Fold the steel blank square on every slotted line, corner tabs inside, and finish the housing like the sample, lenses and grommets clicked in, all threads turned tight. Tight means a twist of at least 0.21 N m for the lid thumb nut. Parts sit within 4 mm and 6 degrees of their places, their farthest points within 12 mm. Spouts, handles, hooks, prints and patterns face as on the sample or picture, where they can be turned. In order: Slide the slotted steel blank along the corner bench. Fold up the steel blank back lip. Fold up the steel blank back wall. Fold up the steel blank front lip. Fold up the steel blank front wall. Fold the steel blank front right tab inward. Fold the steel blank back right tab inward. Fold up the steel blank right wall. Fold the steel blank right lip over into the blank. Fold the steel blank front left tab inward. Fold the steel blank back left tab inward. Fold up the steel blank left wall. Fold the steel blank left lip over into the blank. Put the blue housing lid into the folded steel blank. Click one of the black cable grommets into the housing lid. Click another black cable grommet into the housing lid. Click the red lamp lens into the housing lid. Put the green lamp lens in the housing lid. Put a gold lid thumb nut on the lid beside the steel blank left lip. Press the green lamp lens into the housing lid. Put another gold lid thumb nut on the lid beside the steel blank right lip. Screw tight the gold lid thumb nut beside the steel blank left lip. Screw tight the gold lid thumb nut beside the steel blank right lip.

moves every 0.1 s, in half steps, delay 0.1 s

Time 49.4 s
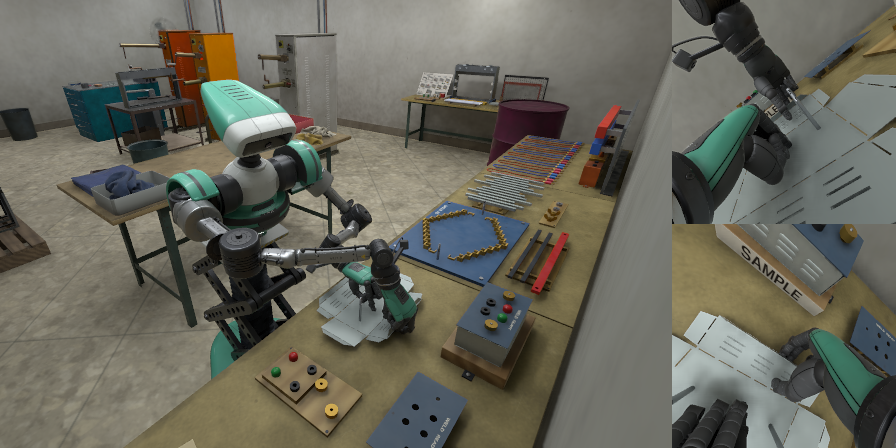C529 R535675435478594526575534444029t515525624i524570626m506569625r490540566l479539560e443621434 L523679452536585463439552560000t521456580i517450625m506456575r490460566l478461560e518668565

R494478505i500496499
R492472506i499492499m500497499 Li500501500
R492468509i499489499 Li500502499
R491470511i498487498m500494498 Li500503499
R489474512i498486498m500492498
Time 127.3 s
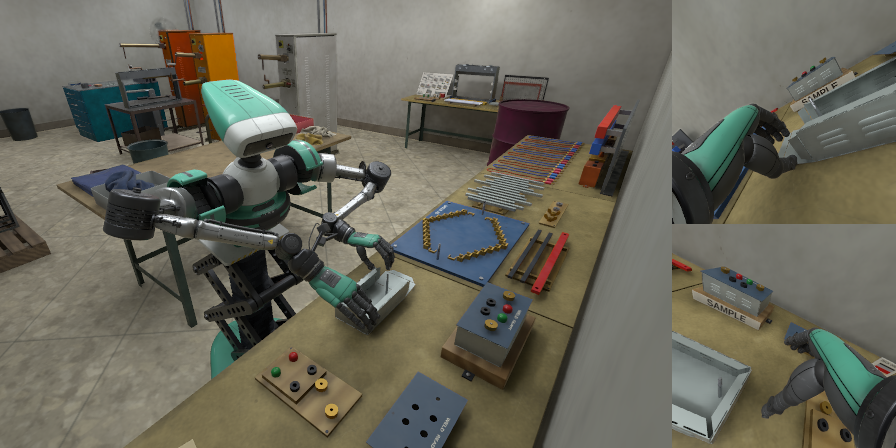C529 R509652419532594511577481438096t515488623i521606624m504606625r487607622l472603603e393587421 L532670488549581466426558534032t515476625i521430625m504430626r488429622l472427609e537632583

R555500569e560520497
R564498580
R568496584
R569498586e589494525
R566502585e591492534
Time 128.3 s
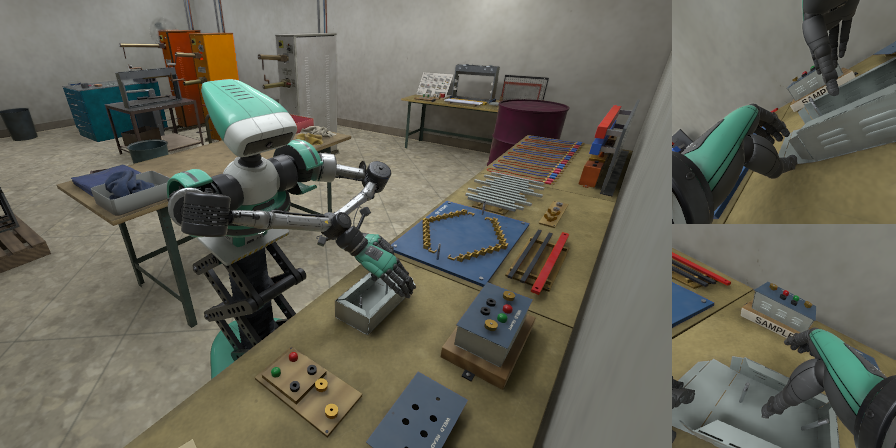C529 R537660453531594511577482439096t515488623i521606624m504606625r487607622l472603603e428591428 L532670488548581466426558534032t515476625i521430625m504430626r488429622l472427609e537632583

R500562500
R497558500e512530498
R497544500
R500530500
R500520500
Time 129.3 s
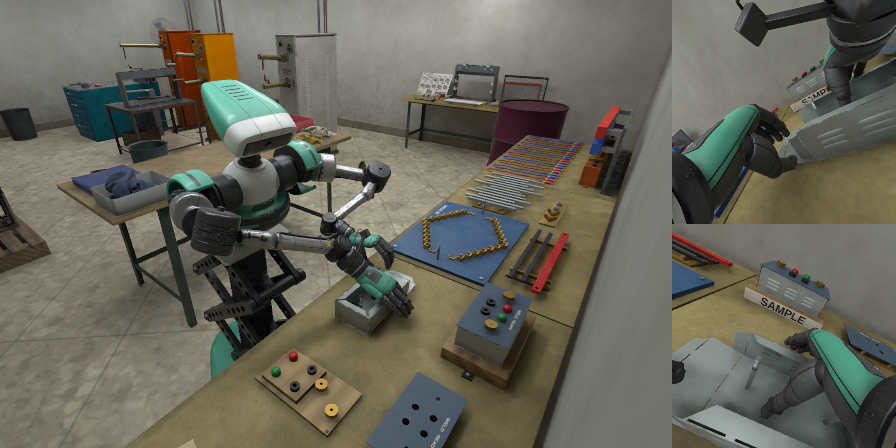C529 R537675453531594512577482438096t516487623i521606624m504606625r487607622l472603603e432601427 L532670488549581466426559534032t515476625i521430625m504430626r488429622l472427609e538632583

Rt499502501
R498526504
Rt498503501
hold
Rt498503501
hold
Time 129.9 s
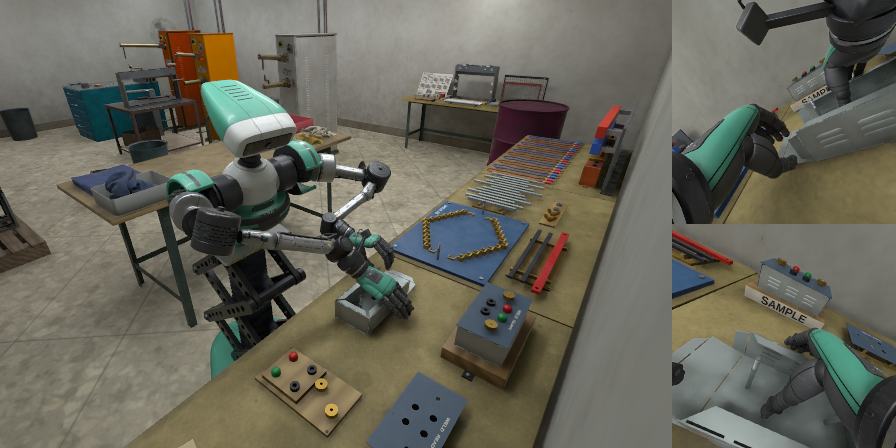C529 R537676453530595513577484438096t516487623i521606624m504606625r487607622l472603603e432601427 L532670488549581466426558534032t515476625i521430625m504430626r488429622l472427609e538632583

Rt497503500 L503500497
R498528501 L508500494
R498530501 L511498488
R497528503t498502501 L511498485
Rt499499500 L511498485
Rt498499500 L511500485500506500500
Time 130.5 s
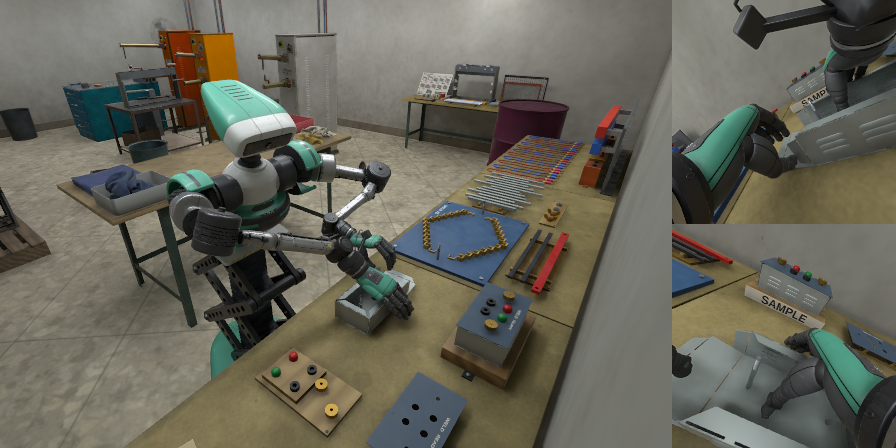C529 R537676453530594513577484438096t516488622i521606624m504606625r487607622l472603603e433602427 L534670486549581466426558534032t515476625i521430625m504430626r488429622l472427609e538632582

Rt497502501 L511500485500512500500
Rt497503501 L514502483500514500500
Rt494505502 L515504480498516501500t504495500
Rt494507502 L515504480498516501500t505494499e500486516
Rt493509502 L515504480499516498500t506493499e500486513
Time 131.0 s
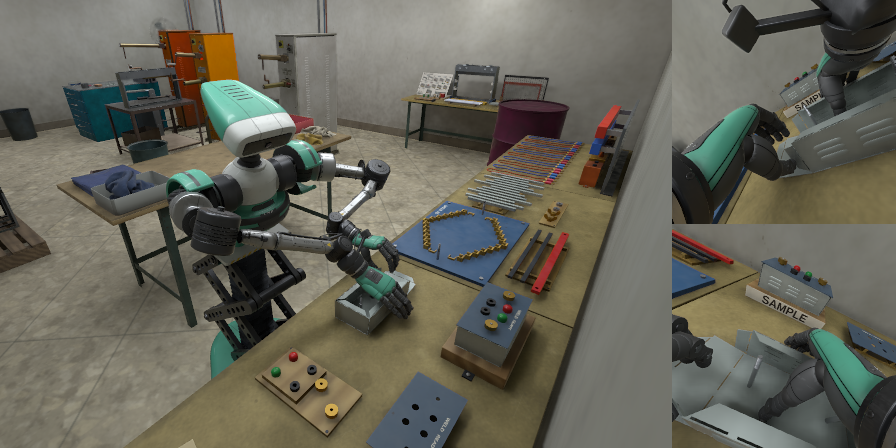C529 R536676454530595514577485438096t518483621i521606624m504606625r487607622l472603603e432602428 L535670483545581462430558541037t511481625i521430625m504430626r488429622l472427609e538630585

Rt492511503 L510504478499514498500t506492499
Rt492512503 L510504478499514498500t507491500
Rt492512503 L509504477498514501500t508490499
Rt492512503 L508504478498514501500t508490499
Rt493513503 L504502483t509490499
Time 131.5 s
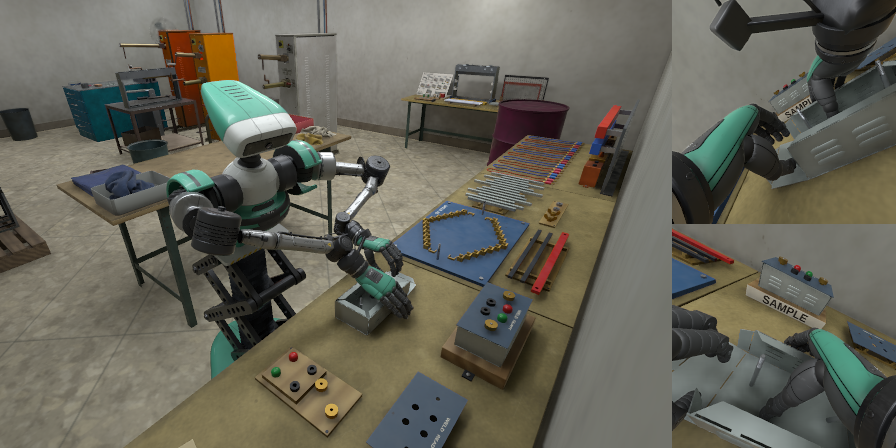C529 R536676454529595514577485438096t516484622i521606624m504606625r487607622l472603603e433602427 L536670479539581457436558550035t512480624i521430625m504430626r488429622l472427609e537628588

Rt493514503 Lt509491499
hold
Rt493515503 L501500494t509495500
Rt493516504 L509498511t510496500
Rt493516504 L519492526t510499500i500498500m500498500r500498500l500498500
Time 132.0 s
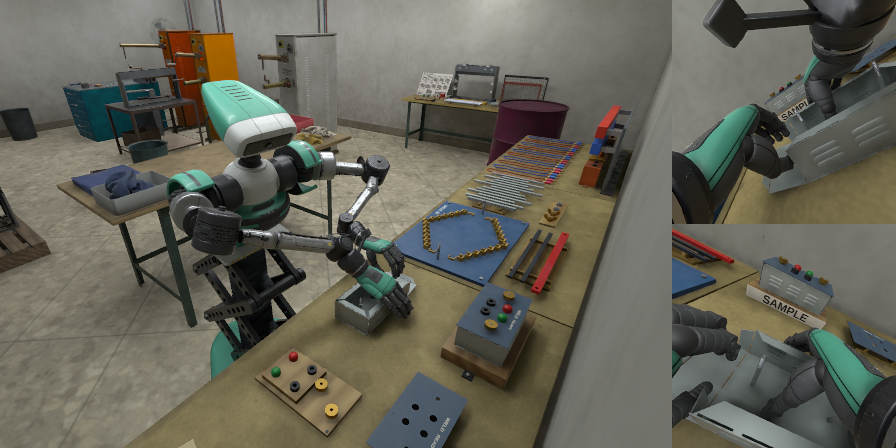C529 R536676454529595514577486438096t515484622i521606624m504606625r487607622l472603603e433602427 L537670478538581455438558552029t513474624i521430625m504430626r488429622l472427609e537628589

Rt493517504 L531472531500502500500t506507500i500492500m500492500r500493500l500493500
Rt492517504 L542458522500508500500t497513501i500492500m500491500r500492500l500492500
Rt491518504 L546466496500520500500t493511501i500494500
L544486471500530500500t494507500
Rt492518503 L541496458501536502500
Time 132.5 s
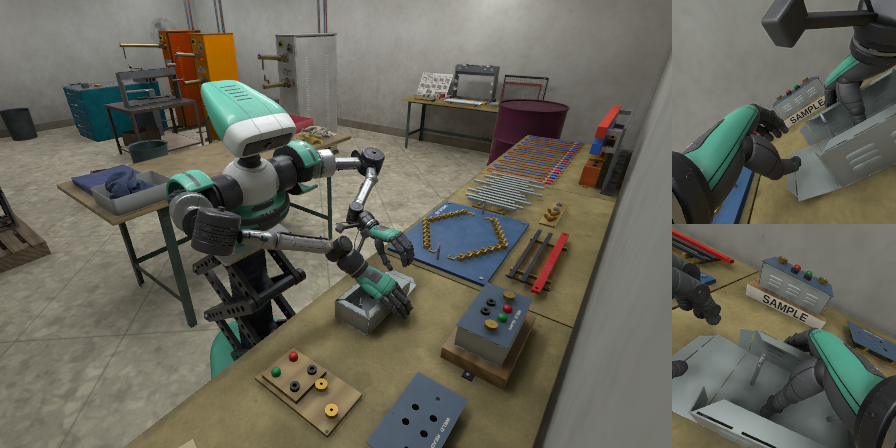C529 R536676454529595514577485438096t516486622i521606624m504606625r487607622l472603603e433602427 L545663482535581452442559556046t519483625i521422626m504421626r488421622l472419609e534623601

Rt492518503 L541500455500538503500t498502500e503486495
Rt492519503 L539502457498538501500t499501500e507488486
L538502455500538500500e512486474
Rt492520503 L538504455500538500500
Rt492520504 L537506454498536501500
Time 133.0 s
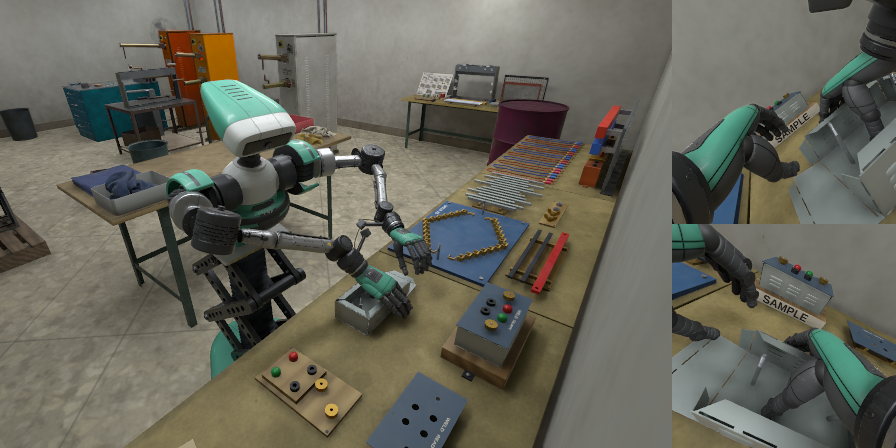C529 R536676454529595514577486438096t515486622i521606624m504606625r487607622l472603603e433602428 L553663471517581444463558573051t515486625i521421626m504420626r488421622l472418609e535619599

L521522459500526500500
L503534466500514500500
Rt492521504 L496530480
hold
hold
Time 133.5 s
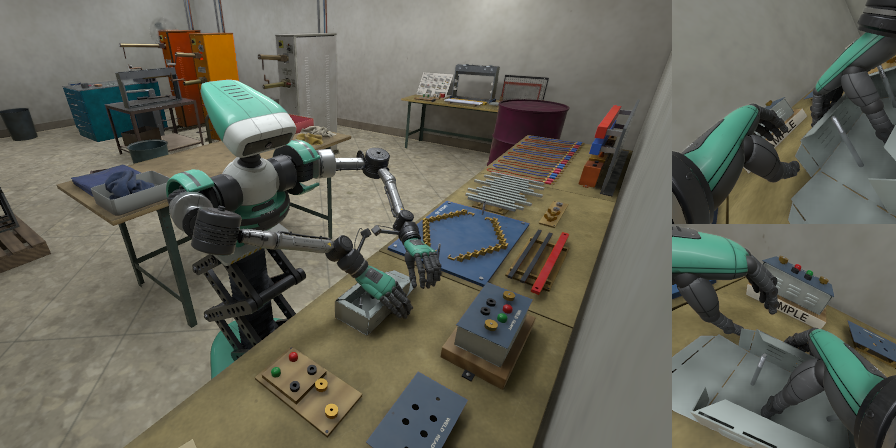C529 R536676454529595514577486438096t515486622i521606624m504606625r487607622l472603603e433602428 L556668462505581441478558578051t515486625i521421626m504420626r488421622l472418609e538621590

Rt492522504
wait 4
L505504496
L507504496
L509506495
hold
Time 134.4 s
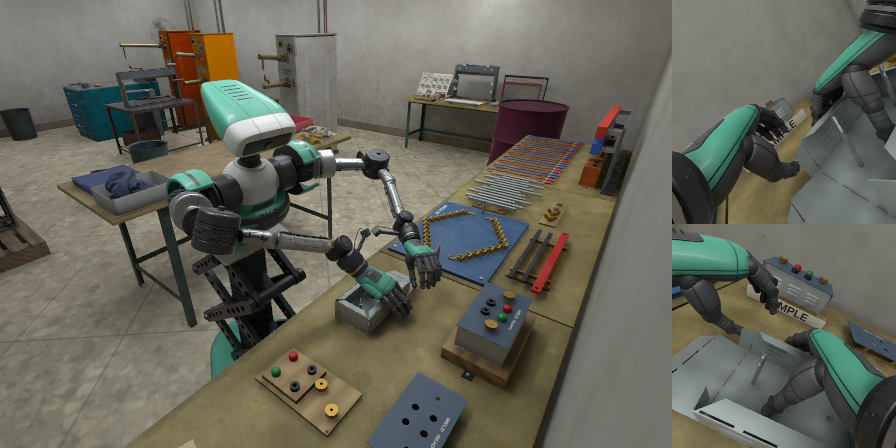C529 R536676454529595514577486438096t515487623i521606624m504606625r487607622l472603603e433602428 L557668462506581441478559578051t515486625i521421626m504420626r488421622l472418609e538621590

hold
L502502496
Rt491521503 L496504495500502500500
L491506492
L488508489501502502500
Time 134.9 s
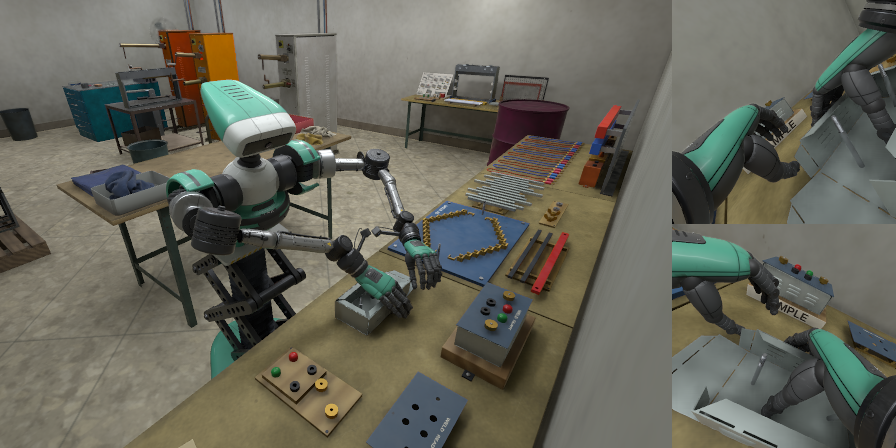C529 R536676454529595514577486438096t515487623i521606624m504606625r487607622l472603603e433602428 L556668462505580441479559578051t515486625i521421626m504420626r488421622l472418609e538621589

L488506489501502502500
L487504490
L484506493t503499500
Rt493522504 L482506494
L483504496500496500500t508500500
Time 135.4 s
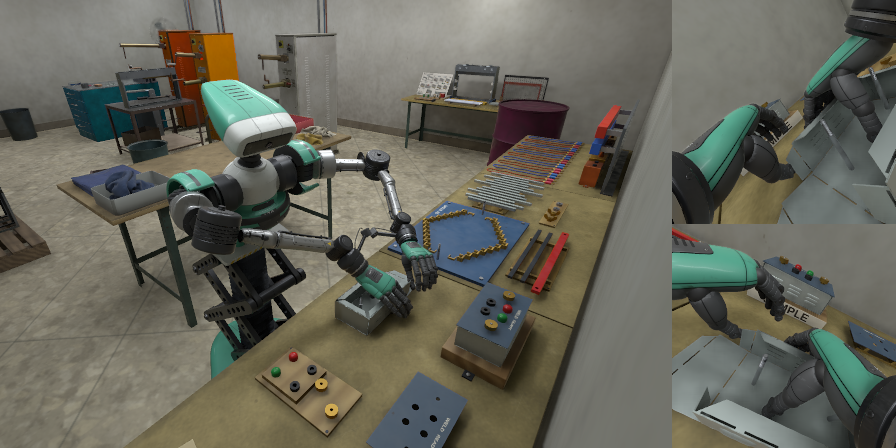C529 R536676455529595514577486438096t514486622i521606624m504606625r487607622l472603603e433601428 L553669461505581441479558578050t508485624i521421626m504420626r488421622l472418609e538622589

L485504494500486500500t511500501
Rt493523504 L488504495500476503500t514501501
L489504496500470503500t516500501
Rt494523504 L488504495500466503500t517500501
Rt494523504 L489504493500464503500t518500501
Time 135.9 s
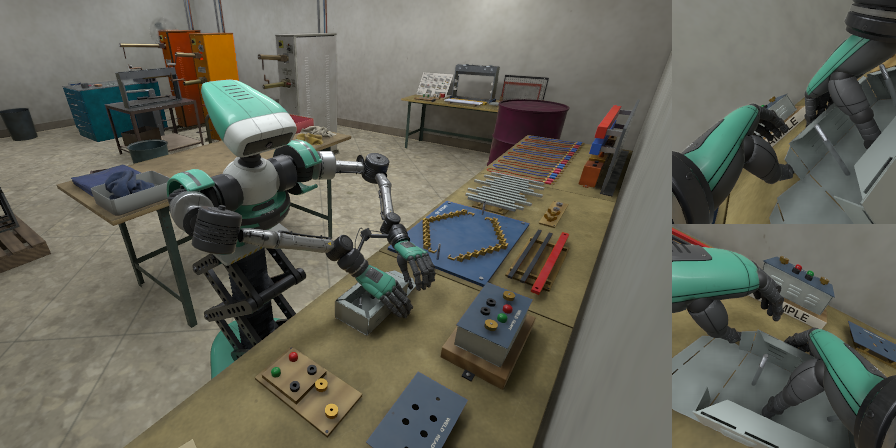C529 R536676455529595514577486438096t514486622i521606624m504606625r487607622l472603603e433601428 L553668462516581443466558574050t508486624i521421626m504420626r488421622l472418609e537625590

L491504492498466501500t518499501
L492504491498472501500t516498500
Rt495523504 L495504491498480501500
L495504491498488501500
hold
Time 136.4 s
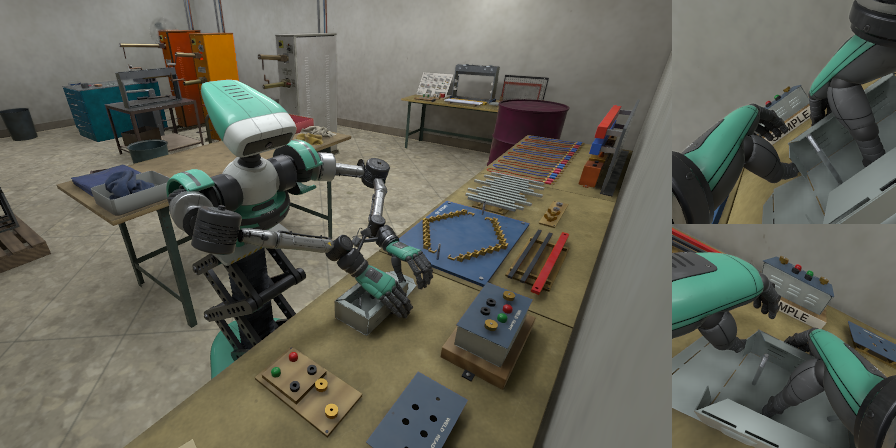C529 R536676454529595514577486438096t514487623i521606624m504606625r487607622l472603603e433601428 L552668462529581448450559564051t516487624i521421626m504420626r488421622l472418609e537630587

hold
Rt496523504 L496502493t512497500
L508500504500496503500e501492504
L521498516t505496500i500503500m500504499r500503500l500502500e498488517
L525496526500502500500t498495500i500505500m500506500r500505500l500505500e494486534
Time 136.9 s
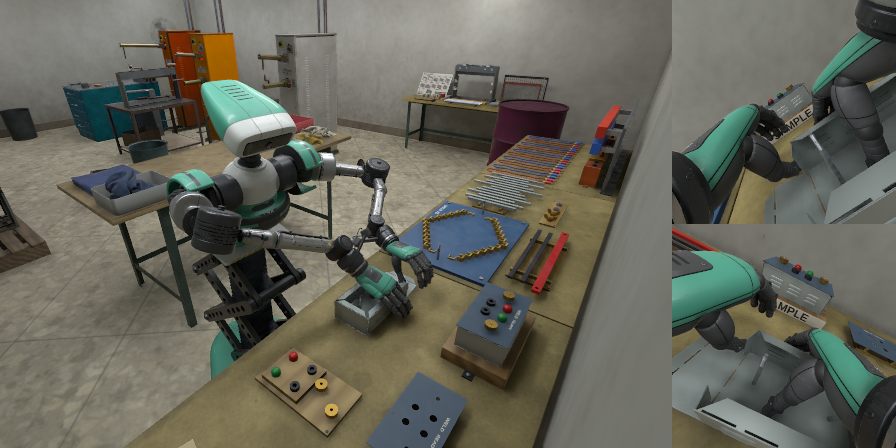C529 R536676454529595514577486438096t515487623i521606624m504606625r487607622l472603603e433601428 L553668464529581449448558562050t521485625i521421626m504421626r488421622l472418609e537629587

L521496532499512498500t493496500i500505500r500505500
Rt495522504 L513498531500524497500t494496500i500505500m500505500r500505500l500505500
L506500529500532497500t497500500i500501500m500501500
L500502528500534497500t500489498i500506499m500504499
L499502527500536497500t500498500i500501500m500501500
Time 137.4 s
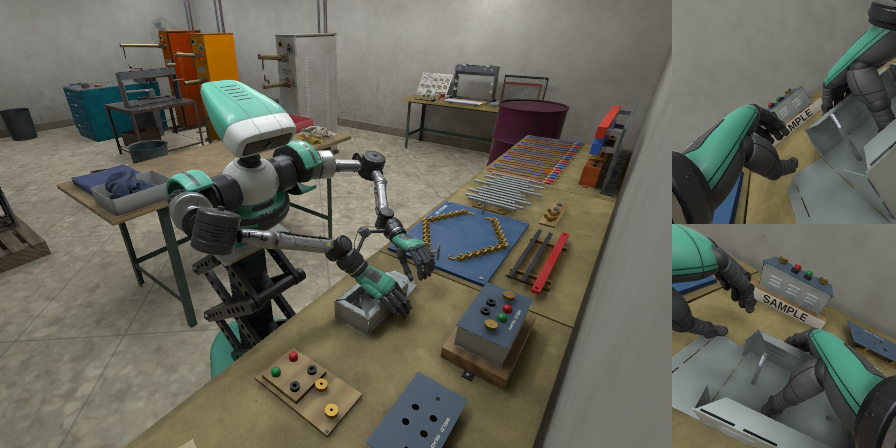C529 R536676454529595514577486438096t515487623i521606624m504606625r487607622l472603603e432602427 L556667471522580444462560570038t515480624i521427626m504428626r488428622l472425609e535626597

L499500527500536497500t500491498i500505499m500503499
L501498526499534496500t499503501i500499500m500499500
Rt496522504 L498500525499534496500
L498502525500536497500
L501500526500536497500t500502500
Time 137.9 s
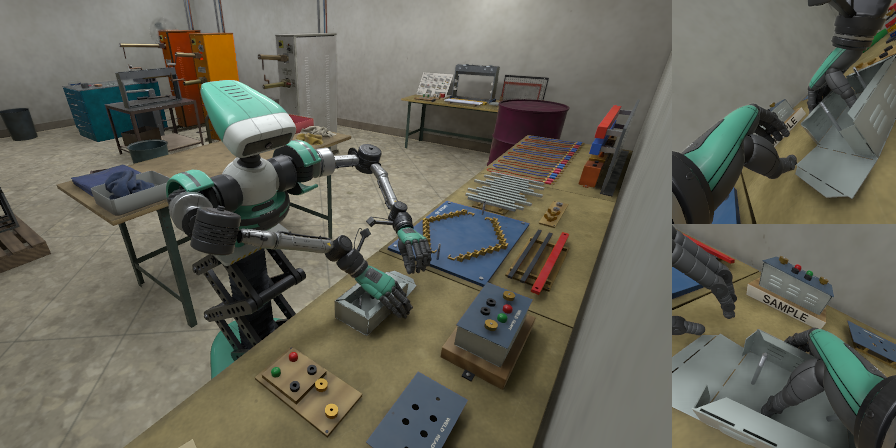C529 R536676454529595514577486438096t515487623i521606624m504606625r487607622l472603603e432602427 L554666479506579439488562578033t515477624i521430625m504429625r488428622l472426609e532621605

L501502526500534497500
Rt496521504 L505514525502526499500
L509522521502516499500
L509520511
hold
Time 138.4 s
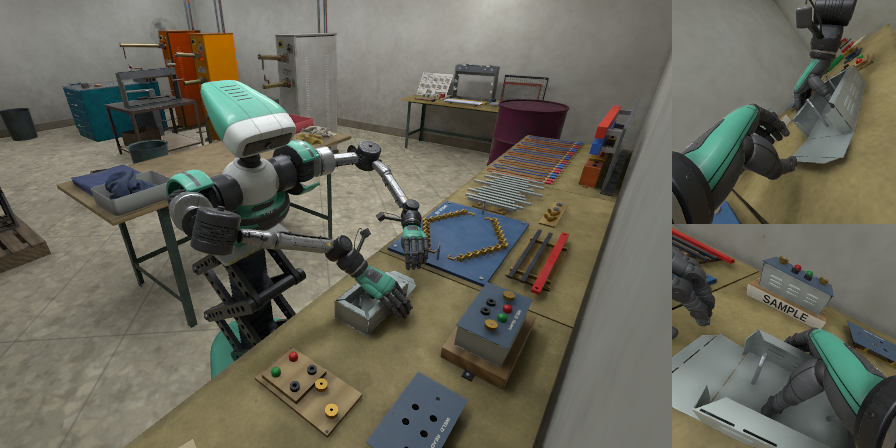C529 R536676454529595514577486438096t515487623i521606624m504606625r487607622l472603603e432602427 L554668486495579439508561579034t515478624i521429625m504428625r488428622l472426609e531619607

Rt496520504
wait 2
Rt496520504
hold
Rt496520504
hold
Rt496519504
L503506497
L503518495
L502532493501502502500
L499536490
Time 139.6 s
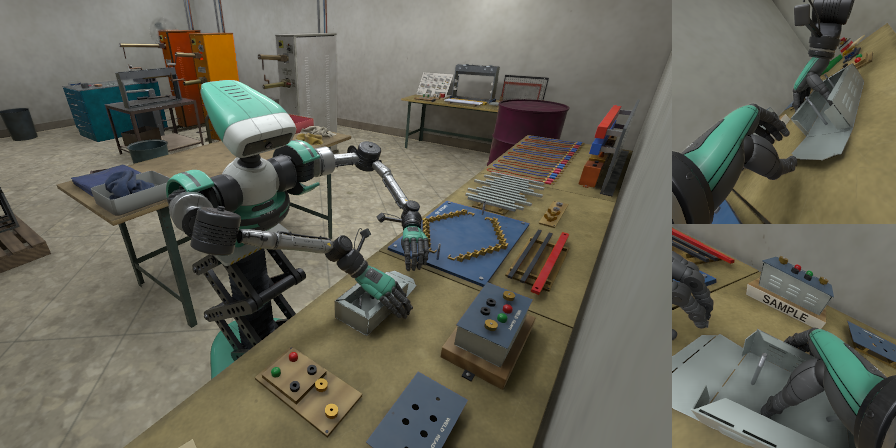C529 R536676454529595514577486438096t516487623i521606624m504606625r487607622l472603603e432602427 L554669485494579439508561579034t515478624i521429625m504428625r488428622l472426609e531619606

L497530487
L493518482
Rt496519504 L489504481
L487492482
L492482484
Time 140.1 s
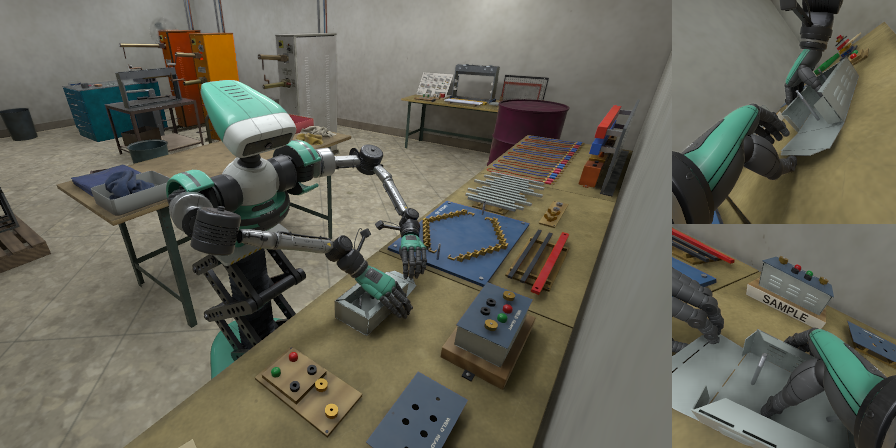C529 R536676454529595514577486438096t516486623i521606624m504606625r487607622l472603603e432602427 L551675482494579439508561579035t514478624i521429625m504428625r488428622l472426609e533621603

L492478484t503496500
Rt497519504 L489474481500498500500t504492499
Rt497519504 L486472480t506487499
L485472479501498502500t507484499
L482476476504498502500t509481499
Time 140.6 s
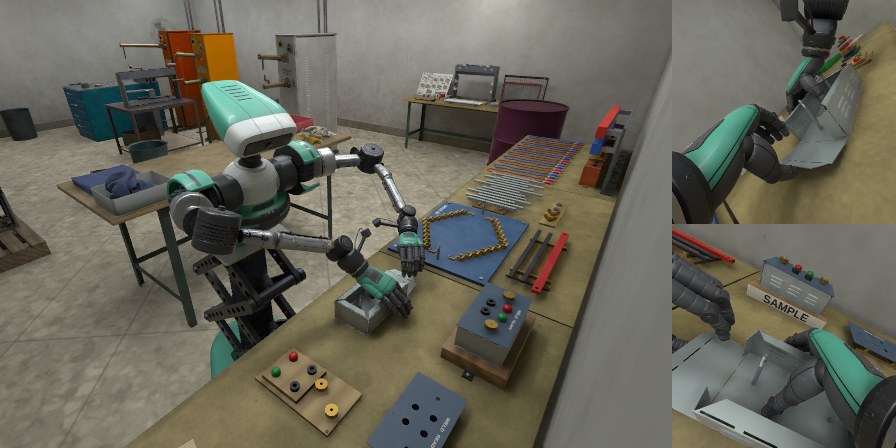C529 R536676454529595514578486439096t515486622i521606624m504606625r487607622l472603603e432602427 L549670480495579439508561579046t510489624i521429625m504428625r488428622l472426609e533619603

Rt498518504 L480478473504496502500t509479498
L481480471504496502500t509481498
L481482471506496501500t509481497
L480484470506496501500t509481497
Rt498517504 L480488470503496500500t509482497
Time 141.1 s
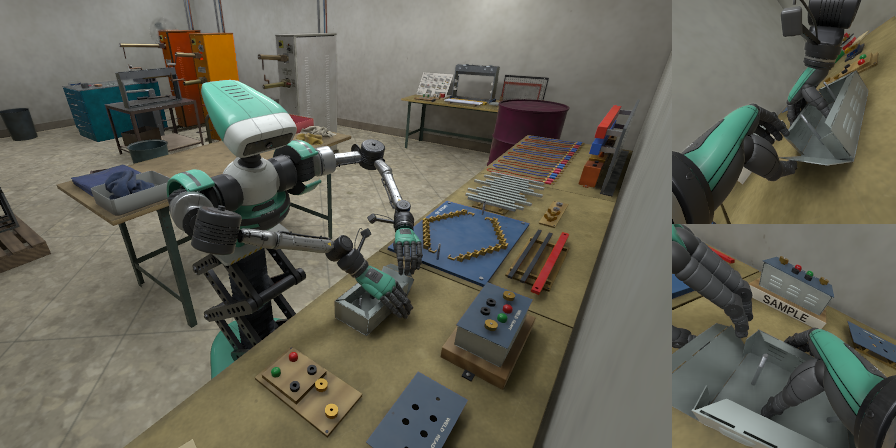C529 R536676454529595514578485439096t515486622i521606624m504606625r487607622l472603603e432602427 L546665475497582443505557582038t513481625i521429625m504428625r488428622l472426609e534614600

L477490470501496502500t509481497
L476492468501496502500
L473494468t510482496
Rt500516503 L477498470
L484500477
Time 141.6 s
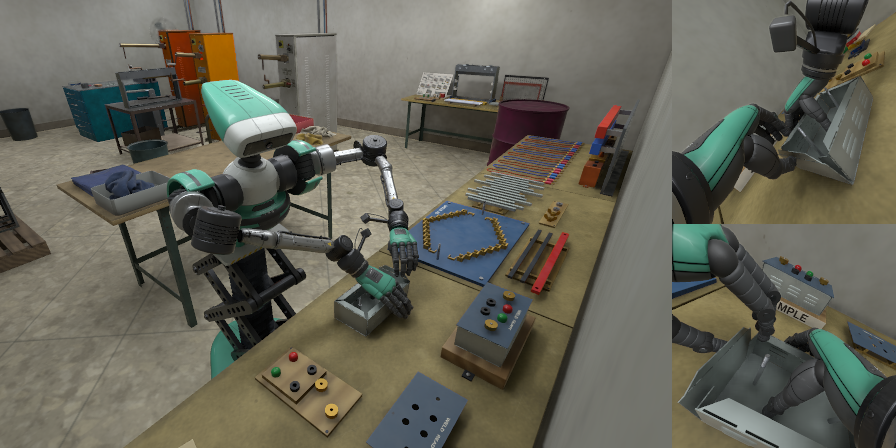C529 R536676454529595514578485439096t514486622i521606624m504606625r487607622l472603603e432601427 L541662470499583444502556583033t514477624i521429625m504428625r488428622l472426609e536609595

L493498488t510486497
Rt501515503 L505494506
Rt501514503 L517492520500500503500
L523490528499494508500t508490497
L523492528499488514500t503497499
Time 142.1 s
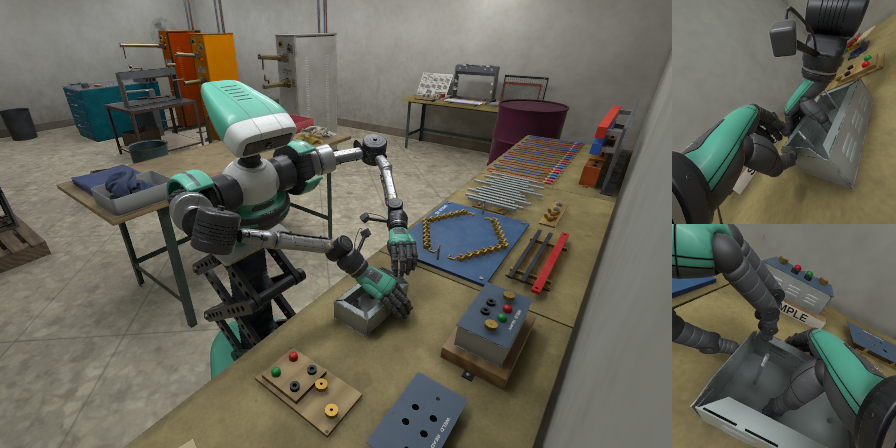C529 R536676454529595514578486439096t515487622i521606624m504606625r487607622l472603603e432601427 L541661470499583444502556583024t520468623i521429625m504428625r488428622l472426609e536609596

L519496526497482521500t495509502
L512498521498478525500t492513503
L508498516497478528500t493511502
L507498515497478528500t496506501
L507500515497476528500
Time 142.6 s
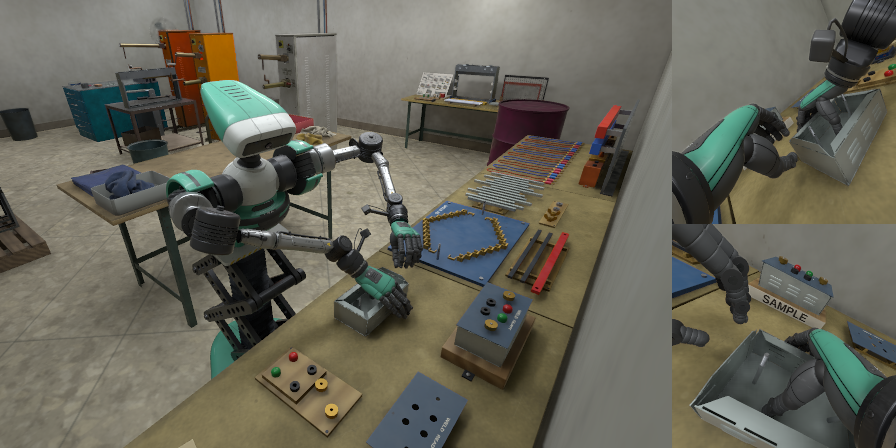C529 R536676454529595514578486439096t515487622i521606624m504606625r487607622l472603603e432601427 L544659477493581442479555580031t517475624i521429625m504428625r488428622l472426609e533609603

L508498516496476527500
L506498516496478527500t500501500
L506498513498480525500
L506500510498484520500
L505502506499490514500
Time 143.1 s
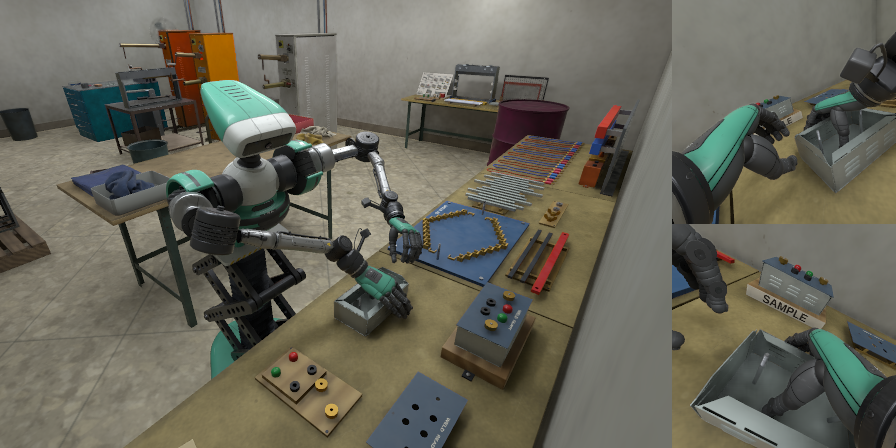C529 R536676454529595514578486439096t515487622i521606624m504606625r487607622l472603603e432601427 L545658481486577438450549572034t515477624i521429625m504428625r488428622l472426609e530610609

L504502502501494507500
hold
hold
Rt499513503
Li500499500
Lt515495501i501489501m500495502r500499500
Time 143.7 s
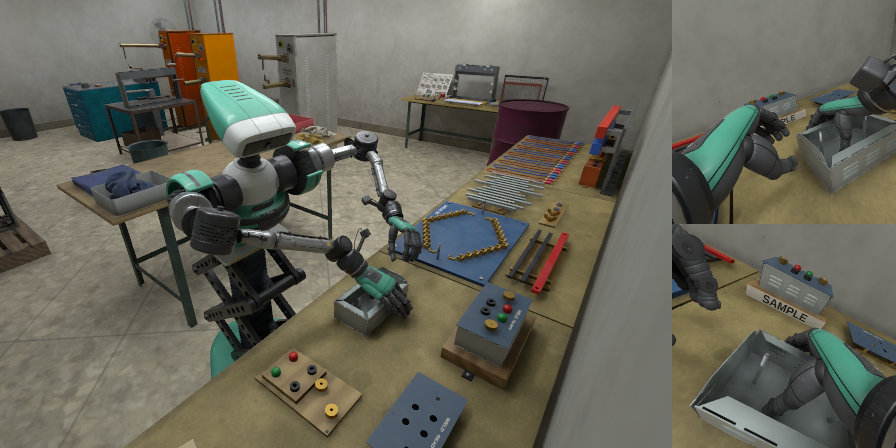C529 R536676454529595514578485439096t515487622i521606624m504606625r487607622l472603603e432601427 L545657482485576437443546569034t515478624i521429625m504428625r488428622l472426609e529610610

Rt499513503 Lt540475492i502467497m499478504r499488502l499496500
Rt499512503 Lt550454477i504447486m499445495r497461498l496487498
Lt534441461i505445474m500431479r496444487l490465488
Lt499441457i504463476m501448475r496446476l491463483
Lt486462471r498468479l494473483
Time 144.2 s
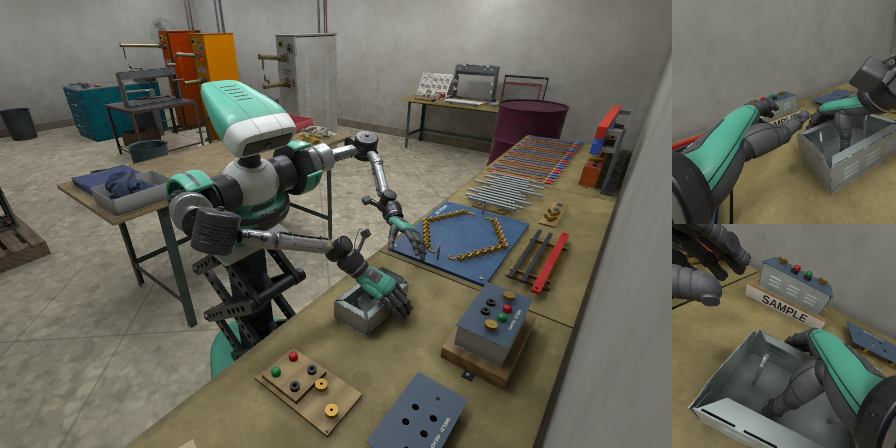C529 R536676453529595514578485439096t515485622i521606624m504606625r487607622l472603603e432601427 L545657482485576437443546569045t572424595i526367607m504362616r484378616l465399603e529609610

Lt491485487i500496496m500496496r499491492l498488490
Lt497500500i496510510m500508507r500502502l499495495
Rt499512503 Lt499514509i490539526m499545521r501522514l500505503
Lt490527514i491570527m500588504r504572513l505541515
Lt479539509i495573514m502590465r507593476l513573496
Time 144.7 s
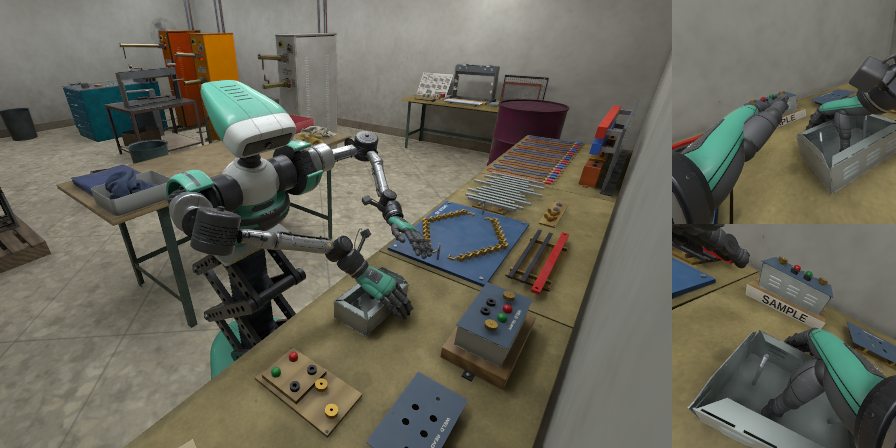C529 R536676453529595514578485439096t515485622i521606624m504606625r487607622l472603603e432602427 L545657482485576437443546569009t557406582i519384619m504382624r483375613l461386593e529609610

Rt499511502 Lt467544496i500554500m503554449r506568450l515566469
Lt476529494i501525496r503525455l503535460
Lt487516496l505508474
Lt495504498r500500494l503501490
Rt499509502 Lt499502499i500502499l502500496
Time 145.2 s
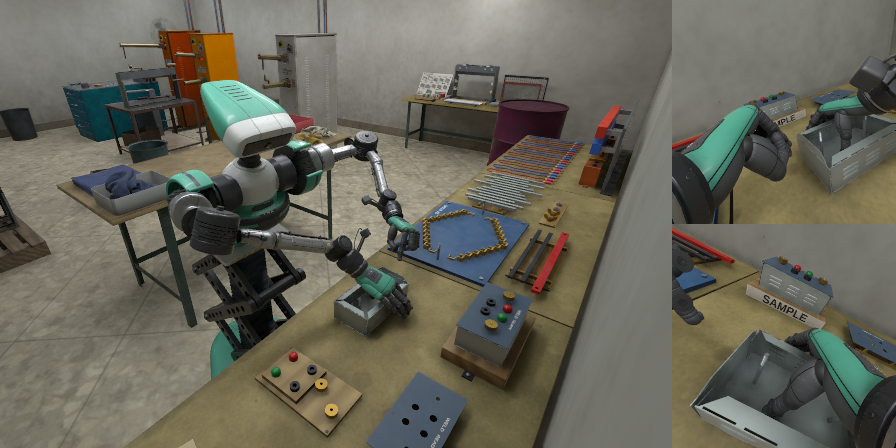C529 R536676454529595514578486439096t515487622i521606624m504606625r487607622l472603603e432601427 L545657482485576437443546569000t524455582i517450625m506456575r490460568l476461562e529610610

Lt498501499
hold
Lt499500499
L502504493t499499499i500498501
L492512478500502500500i500498501
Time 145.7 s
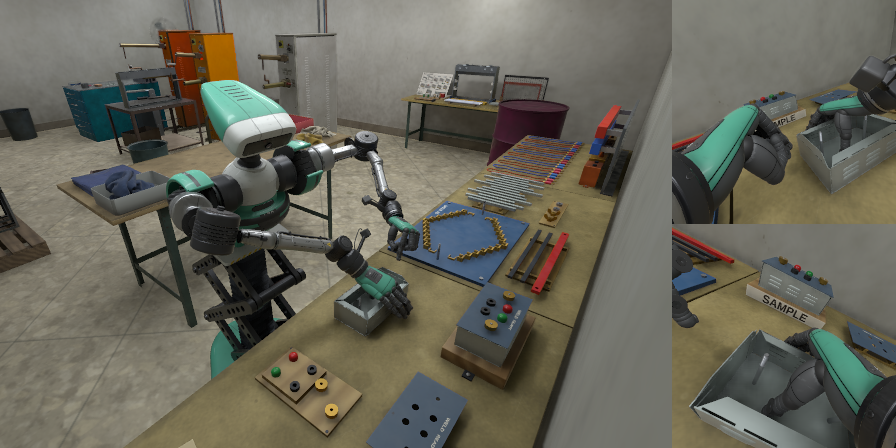C529 R536676454529595514578485439096t515486622i521606624m504606625r487607622l472603603e432601427 L545657482485576437443546569000t522457581i518454624m506456575r490460566l478461560e529610610

Rt498509502 L481520464
L479522463500502500500t499500500
Rt498508501 L484518469
L492514481
L495512488
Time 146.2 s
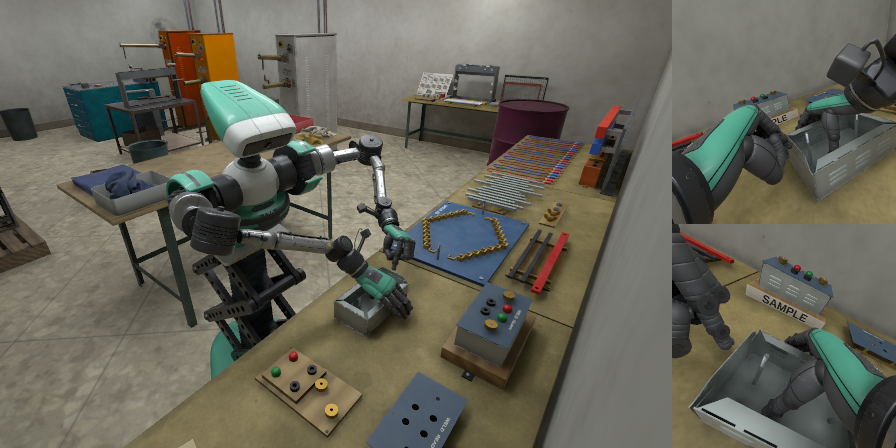C529 R536676454529595514578486439096t514486622i521606624m504606625r487607622l472603603e432601427 L540661475484576437445546569000t521456580i518452625m506456575r490460566l478461560e533612603

L495514491
L494516487503502500500
L492518484506502498500
Rt500506501 L490520482512502493500
L492522484518500487500
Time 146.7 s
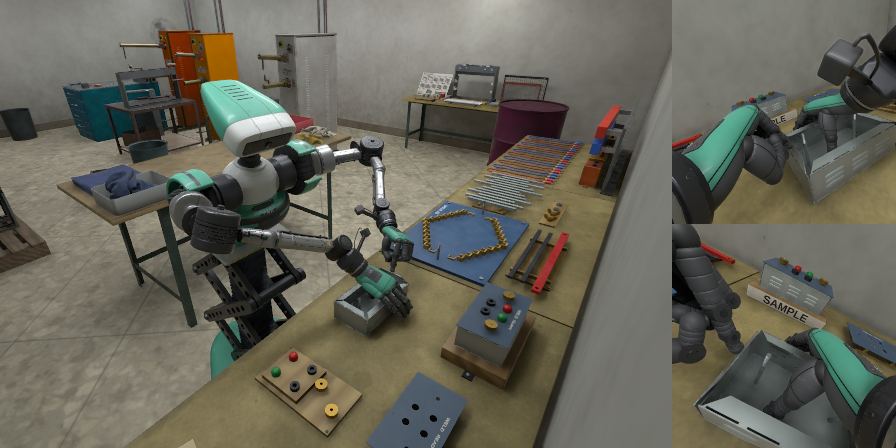C529 R536676454529595514578485439096t513487622i521606624m504606625r487607622l472603603e432601428 L539662473486577438446547570000t521456580i517452625m506456575r490460566l478461560e534612601

L493522485521500485500i499501500
L495522488521500485500e509480474
L498522491518500490500e507492481
L501520494512500495500
Li499499500
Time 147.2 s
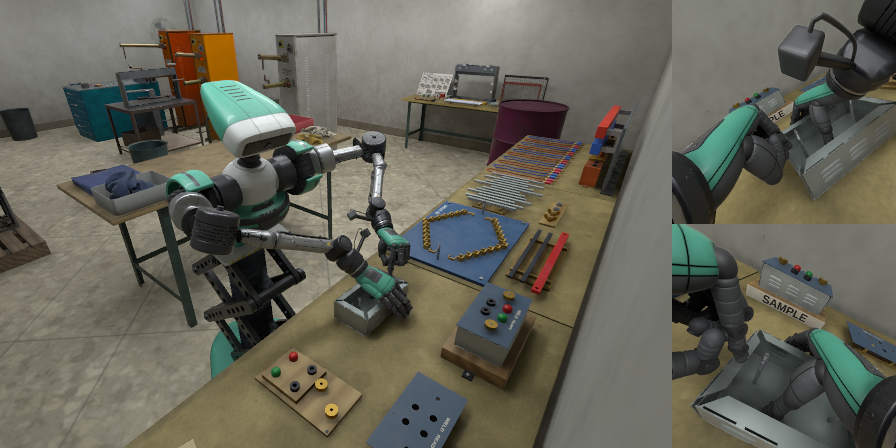C529 R536676454529595514578485439096t514486622i521606624m504606625r487607622l472603603e432602427 L537664472496586449451543576000t521456580i517453624m506456575r490460566l478461560e536606595

hold
Li499498501
hold
hold
hold
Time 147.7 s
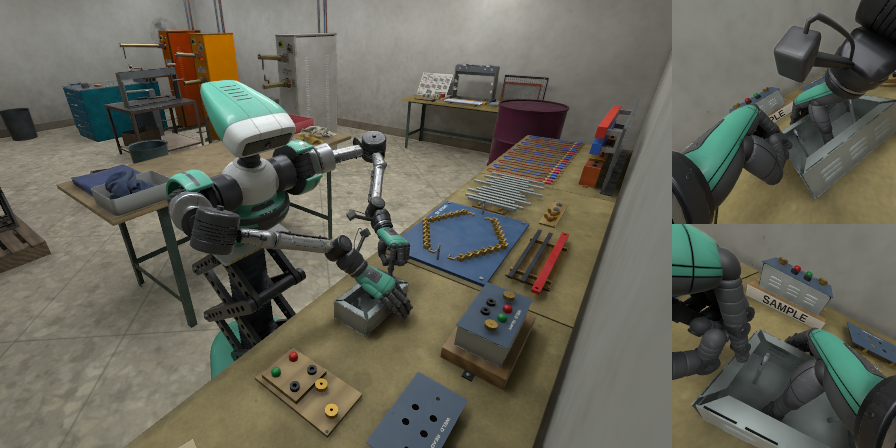C529 R536676454529595514578485439096t514487622i521606624m504606625r487607622l472603603e432602427 L537664472497587450451542576000t521456580i517452625m506456575r490460566l478461560e536606594

hold
Li499500500
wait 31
Li500500499
hold
Li500502499
Li499496502
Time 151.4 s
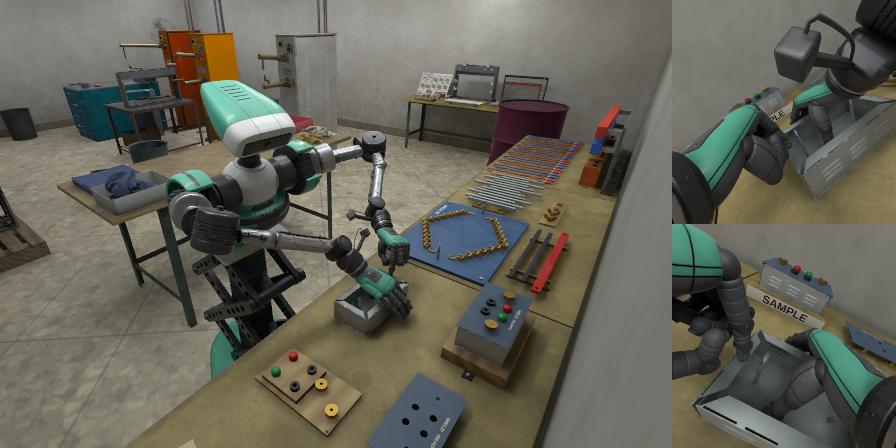C529 R536676454529595514578485439096t514486622i521606624m504606625r487607622l472603603e432602427 L537664472497587450451543576000t521456580i517451624m506456575r490460566l478461560e536606594

Li500502500
Li500499501
Li500502499
hold
L503518497
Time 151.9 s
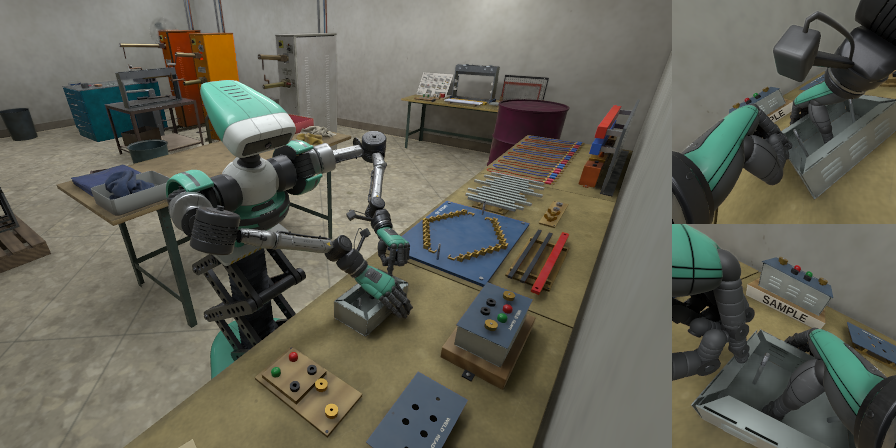C529 R536676454529595514578485439096t514486622i521606624m504606625r487607622l472603603e432602427 L537664472497587450451542576000t521456580i517453624m506456575r490460566l478461560e536606594

Li500501500
hold
hold
Li499500500
hold
hold
hold
hold
Li500501500
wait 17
Li500502499
hold
Li500503499
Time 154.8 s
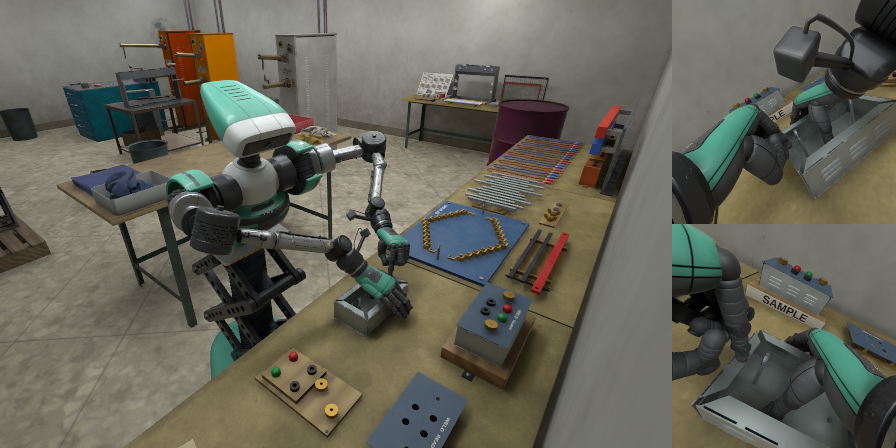C529 R536676454529595514578485439096t514486622i521606624m504606625r487607622l472603603e432602427 L537664472497587450451543576000t521456580i517452625m506456575r490460566l478461560e536606594

L506512501501502504500
L511494507499502506500
R503520495 L516476513497500505500i500502499e489506530
R499496490495506494500e496498498 L518462516494500505500e485510536
R497470484494508492500e487482497 L514470514i500498501e489506527
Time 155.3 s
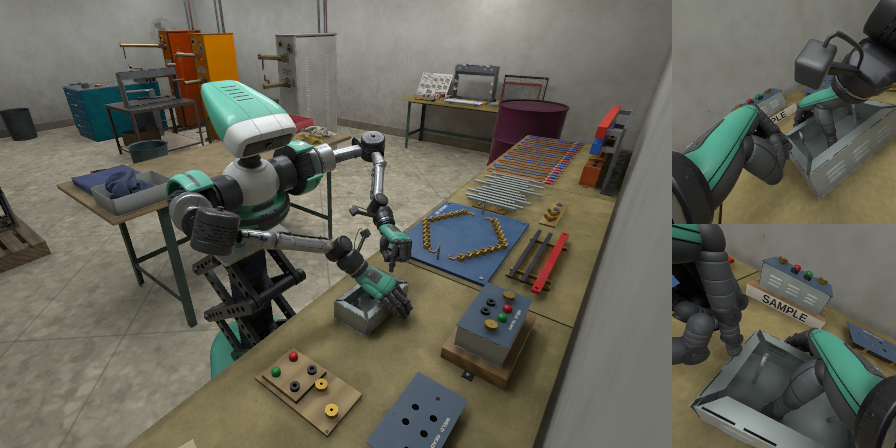C529 R536676453529595514578486438096t515486622i521606624m504606625r487607622l472603603e432601427 L539660473494586449451542576000t521456580i518454624m506456575r490460566l478461560e535606598

R496442483494506492500e482470497 L508482506497500503500i500499501
R490422482496504495500t501498501e472462495 Li500499500
R486410483t502497501e466454494
R475408476498502501500t502497500e454450494
R449432467498500507500t501498499e441458489 Li500498501
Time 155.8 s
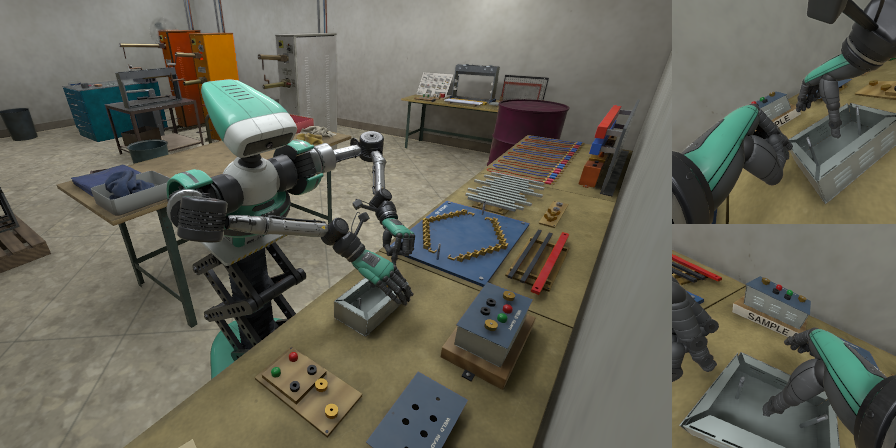C529 R534658448532594510574481436096t514490623i521606624m504606625r487607622l472603603e426593426 L540657474493584447450543575000t521456580i518455624m506456575r490460566l478461560e533607601

R427458456497500513500e428472482
R414478450497502515500t500499500e423478483
R407494448494502518500 Li499499500
R404496447494502518500
R404498447495502519500
